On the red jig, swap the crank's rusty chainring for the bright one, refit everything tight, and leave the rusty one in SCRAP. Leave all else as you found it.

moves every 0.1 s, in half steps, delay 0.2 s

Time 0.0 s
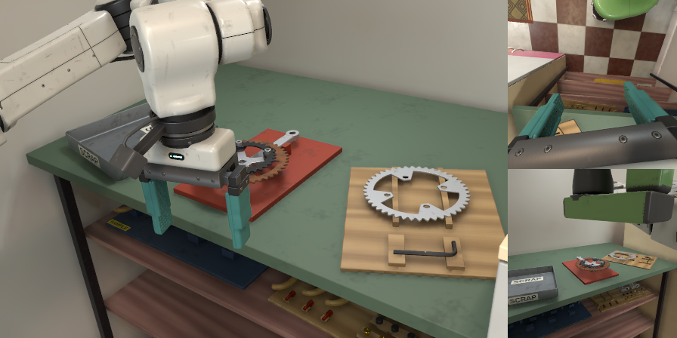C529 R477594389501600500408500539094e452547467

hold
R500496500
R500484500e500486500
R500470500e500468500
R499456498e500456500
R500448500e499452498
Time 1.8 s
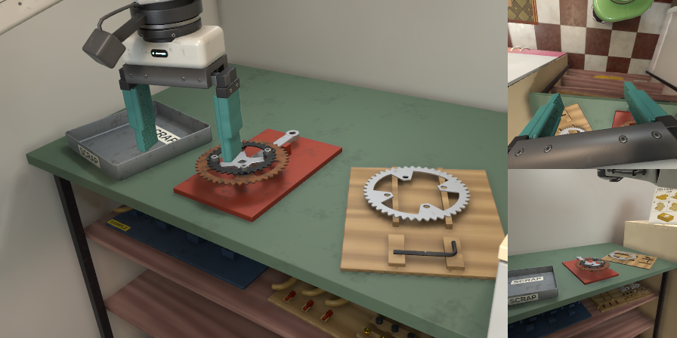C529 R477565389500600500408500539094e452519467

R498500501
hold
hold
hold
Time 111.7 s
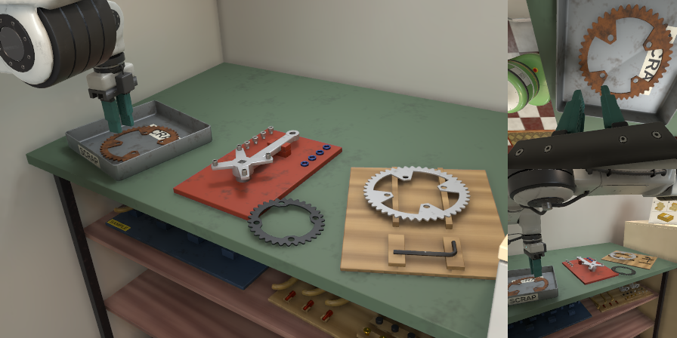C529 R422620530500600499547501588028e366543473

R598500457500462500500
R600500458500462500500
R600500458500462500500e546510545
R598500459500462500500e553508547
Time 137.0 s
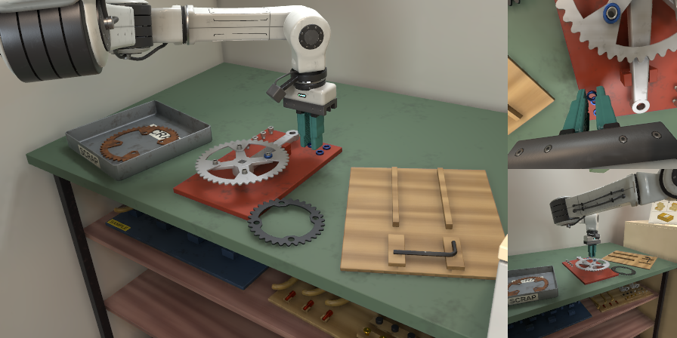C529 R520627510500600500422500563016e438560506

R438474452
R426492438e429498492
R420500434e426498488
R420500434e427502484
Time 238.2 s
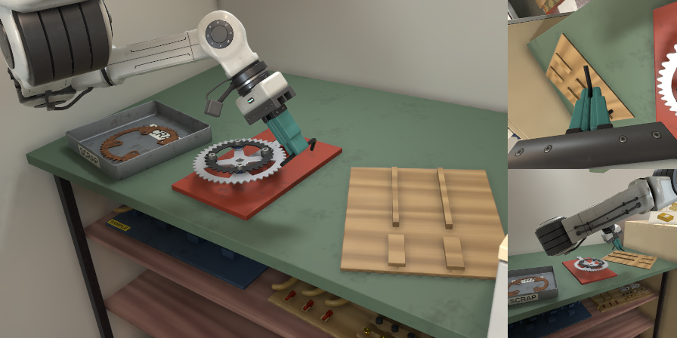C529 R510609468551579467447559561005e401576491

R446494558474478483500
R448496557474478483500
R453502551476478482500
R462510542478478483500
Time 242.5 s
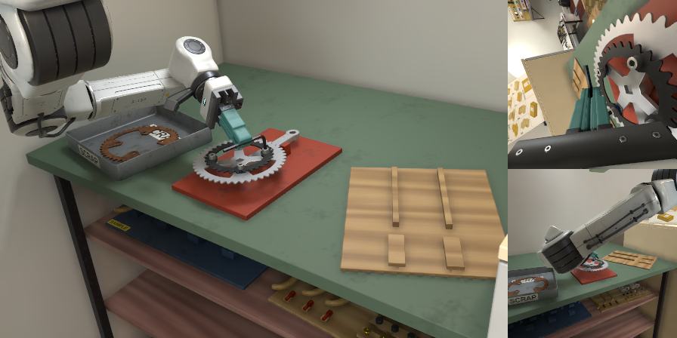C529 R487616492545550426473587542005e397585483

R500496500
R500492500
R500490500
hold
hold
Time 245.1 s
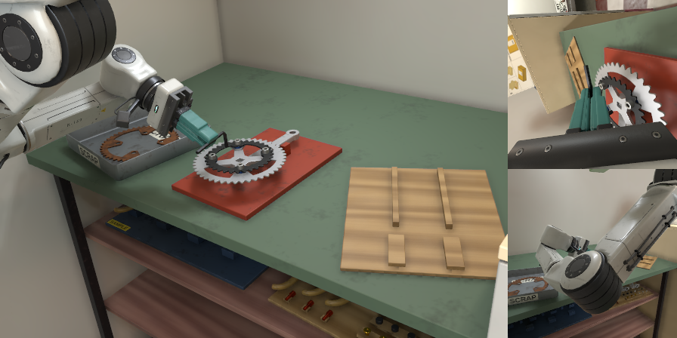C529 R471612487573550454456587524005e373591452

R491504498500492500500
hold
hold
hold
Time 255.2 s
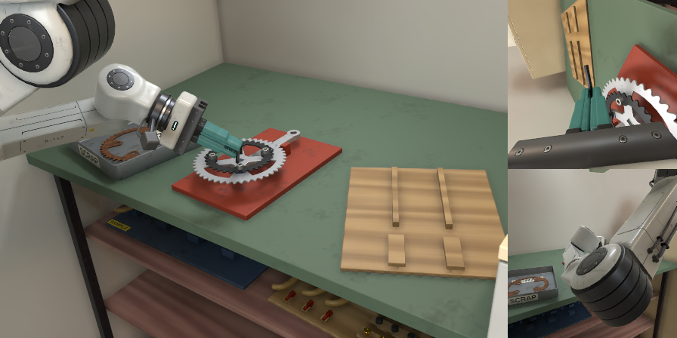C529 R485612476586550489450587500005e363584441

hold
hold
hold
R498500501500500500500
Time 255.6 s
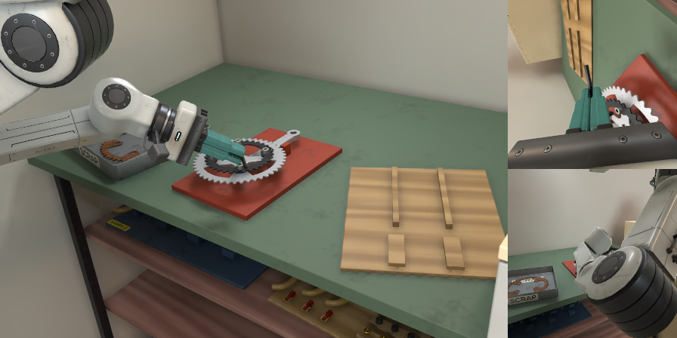C529 R486613473587550503451587492005e361583435

hold
hold
hold
R502504499500498500500
R502510499498498501500
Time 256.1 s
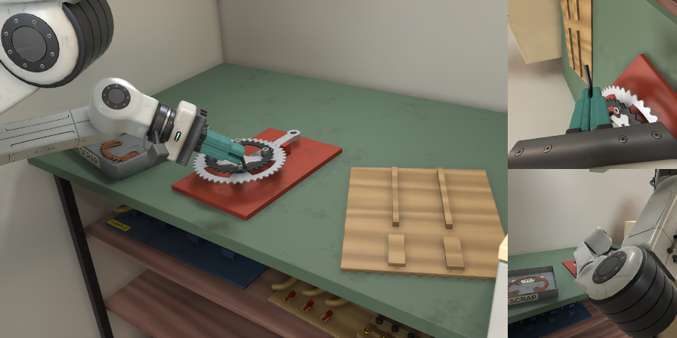C529 R486613473587550503451587492005e361583435

R502512499498498501500
R500510500
R500508500
R500508500
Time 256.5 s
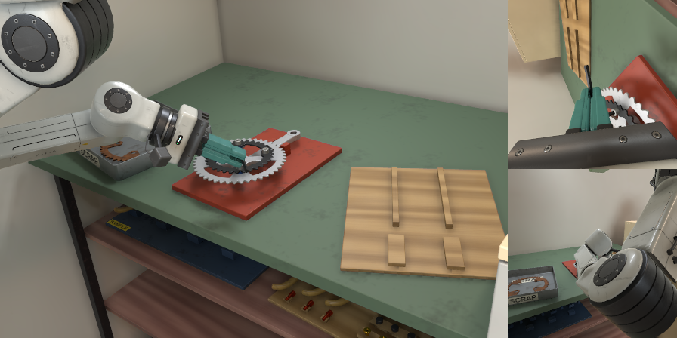C529 R487615473587550503451586491005e362584435

hold
hold
hold
R493500498500516500500
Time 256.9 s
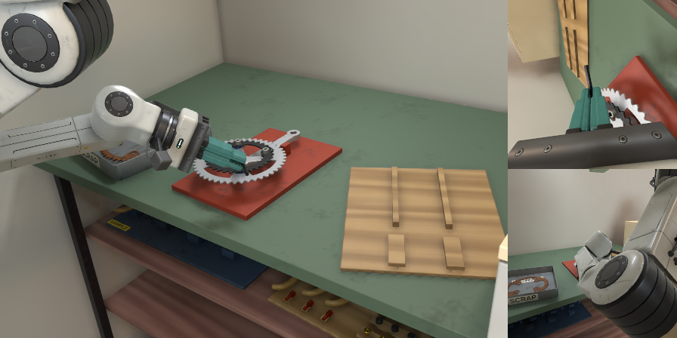C529 R487616473587550503451586491005e362585434

R487500498500532500500
R485498500499540498500
R485498500500538500500
R485498500502538499500
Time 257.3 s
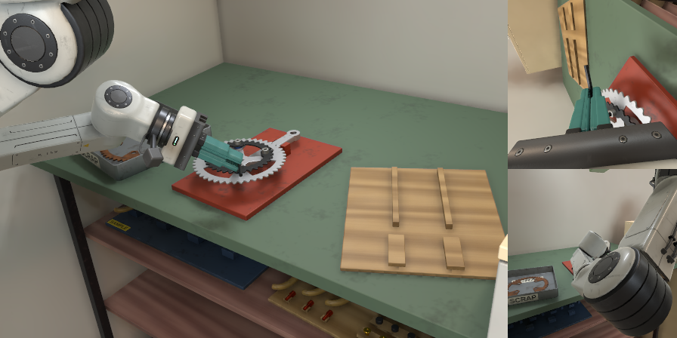C529 R485616473586550490450586498005e362584437

R485498500502540499500
R486498502502540499500
R485500505500540500500
R485500506500542500500
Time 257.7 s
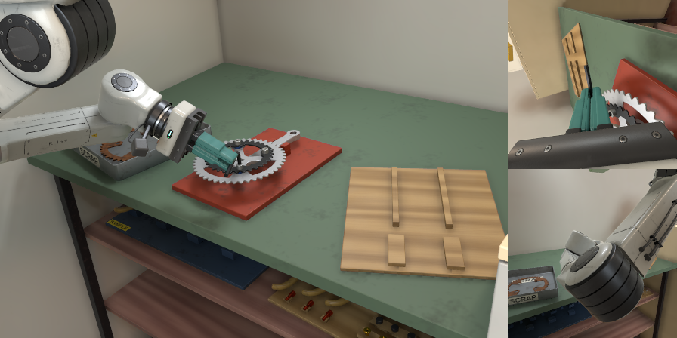C529 R482616473580550467451587512005e365584446

R487500506502540499500
R491498505502524499500
R496498501502510499500
hold
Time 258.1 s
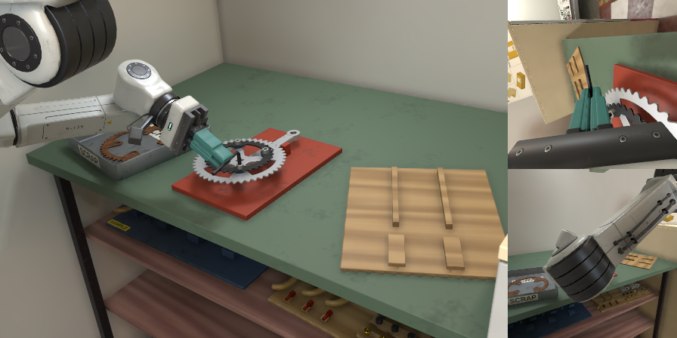C529 R479616474569549447456587524005e370582458

hold
R503500497500492500500e491498490
R507500496500482500500
R505496496500486500500
R502494499500494500500
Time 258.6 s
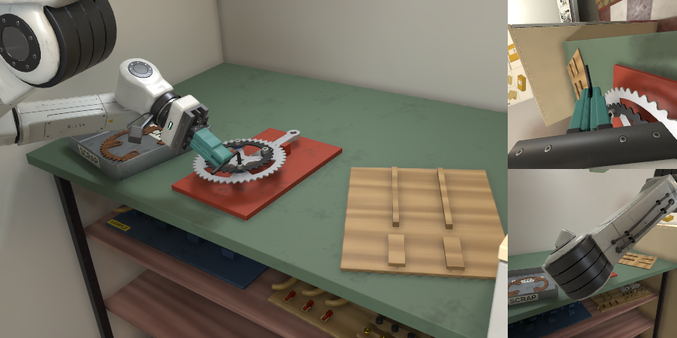C529 R479616474569550448456587524005e370581459

R500492500
R500492500
R500494500
hold
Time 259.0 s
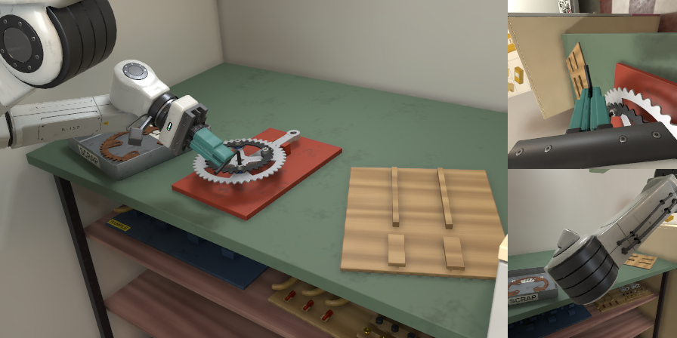C529 R480615474573550452454587521005e368581456

hold
hold
R499484498504506505500
R499468496507512510500
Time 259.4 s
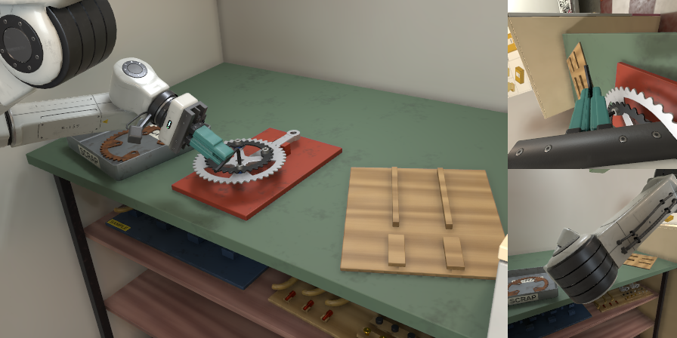C529 R480614474573550452454587521005e368581456

R509464489513518515500
R525472480517522516500
R545484468523524514500
R555498461527526513500e558452589
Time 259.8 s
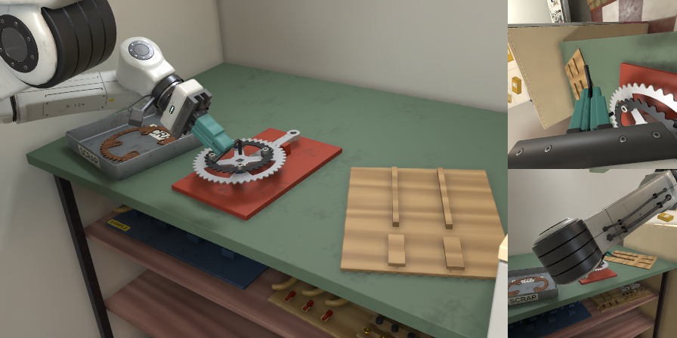C529 R481609472563559449450581531005e369575464

R561504459527526513500
R563504459527524513500
R563504459527524513500
R563502459527524513500
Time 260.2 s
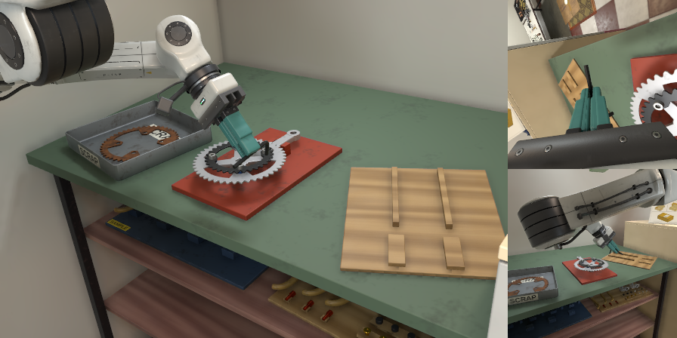C529 R491608466549572451450570552005e381565482

R563502461527524513500e629448579
R563502461527524513500e643448567
R562502463527524513500e647476546
R562502463527524513500e651486531
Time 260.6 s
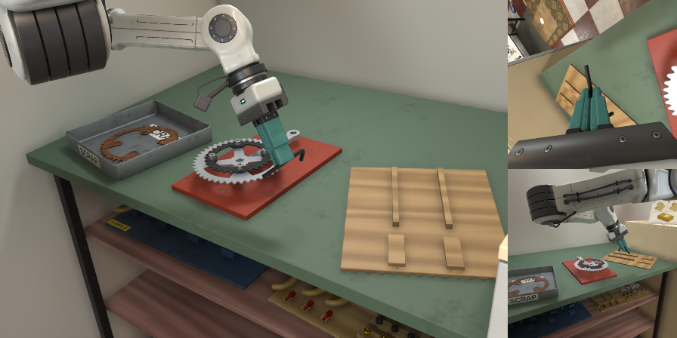C529 R506609456531586460457550575005e405555500

R562502463529524512500e656476519
R564502462529526512500e656476506
R564502462527526513500e655492488
R564500462527524513500
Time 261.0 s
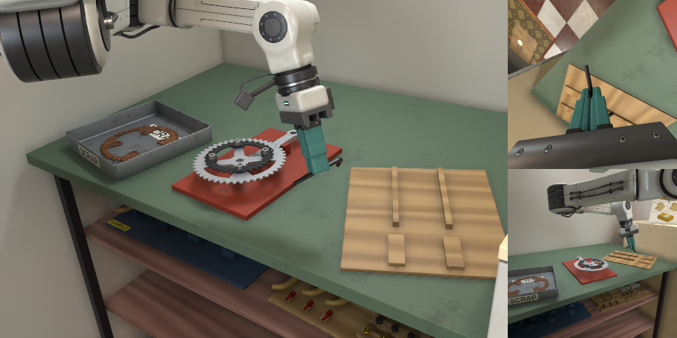C529 R520609448517595475468530590005e437549508

R562500463527524513500
R565500464527526513500
R564500462527526513500
R564498462529524512500
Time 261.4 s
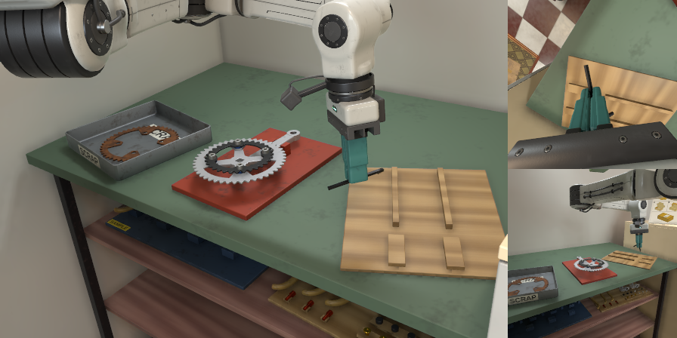C529 R532610441505599490481511597005e469545504

R565498464529524512500
R563500467527524513500e606470421
R553514474526526509500
R541528482526526505500
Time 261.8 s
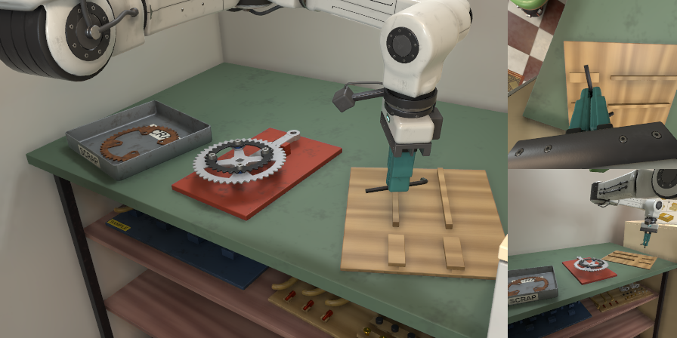C529 R547610432494599512501488599005e495539490

R523550493529526498500
R511568501528526496500
R504574507527526494500e530522460
R504570507526526495500e528522461
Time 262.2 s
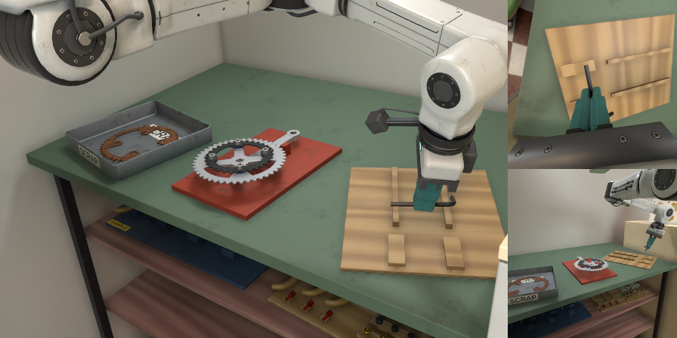C529 R554616429495595530518471594005e511538476

R501560504522522496500e525518464
R501546502516516497500
R501526502510510497500
R498520501504504499510
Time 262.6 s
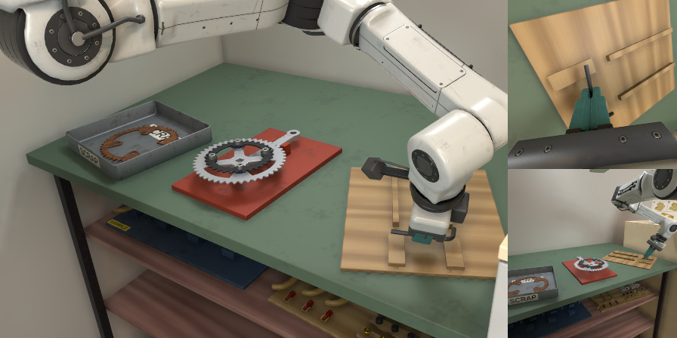C529 R555632430506587549534452581005e517543467

R500510500500500500505
hold
hold
hold
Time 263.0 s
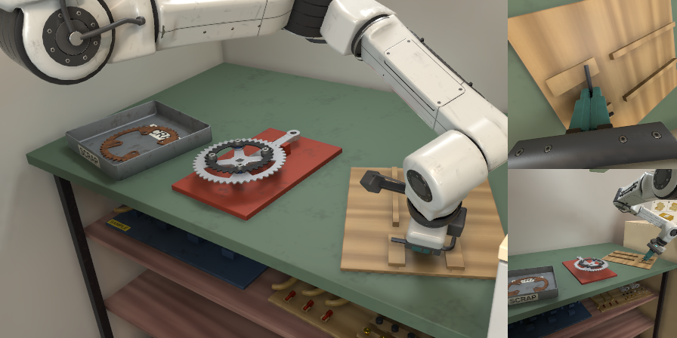C529 R555636431508586551536450579005e518545465

hold
hold
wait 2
R493484498500500500540
R484466496500500500540
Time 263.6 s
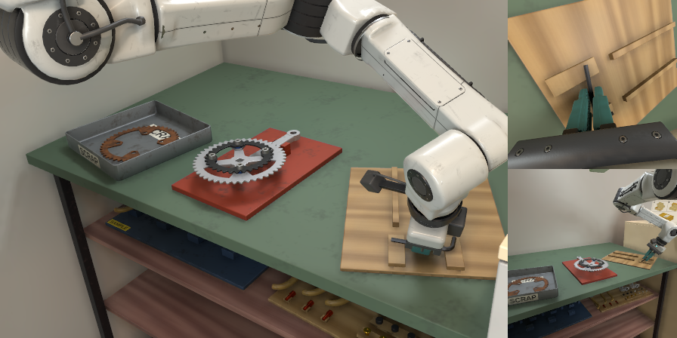C529 R555636431508586551536450579010e518545465

R476442505500500500540
R473426516500500500540e482446530
R470412525500500500540
R468410526500500500540
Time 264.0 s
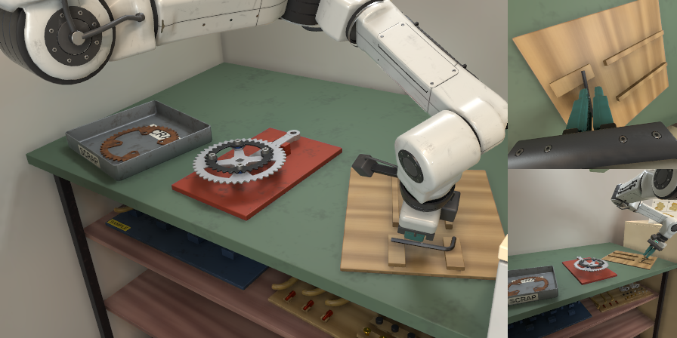C529 R552627431508586551536450579011e517541468

R473426522500500500540e474444526
R481448514501500502537
R490472507
R495490504
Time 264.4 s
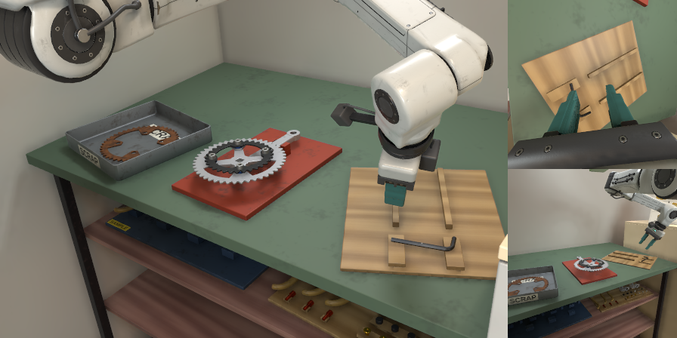C529 R546612436508586550536450579042e511528475

hold
hold
hold
hold
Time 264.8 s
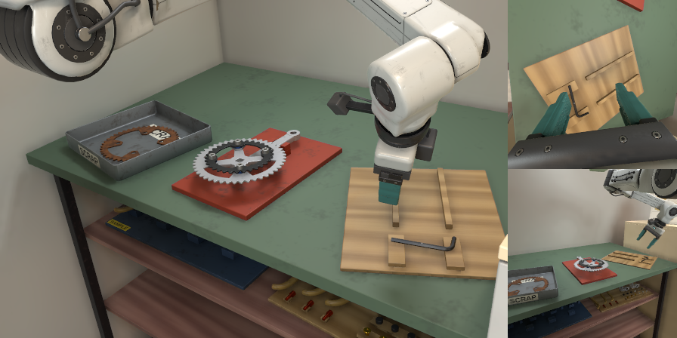C529 R545608437508586551536450579070e509525476

hold
hold
hold
hold
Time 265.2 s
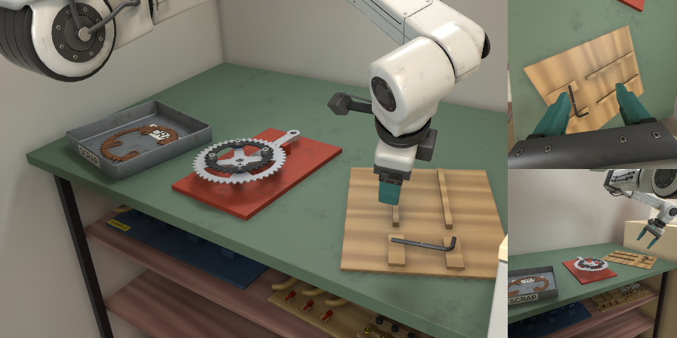C529 R545608437508586551536450579070e509525476

hold
hold
hold
hold
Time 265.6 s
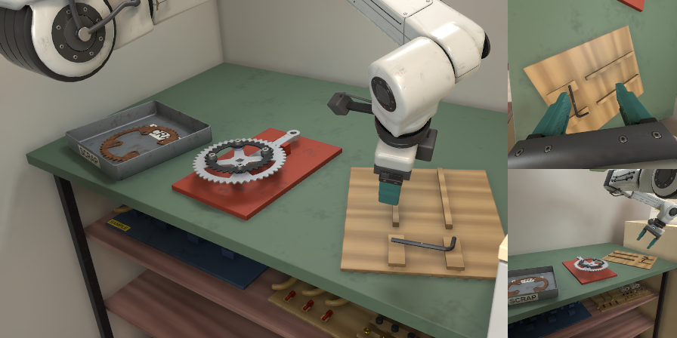C529 R545608437508586551536450579070e509525476

done
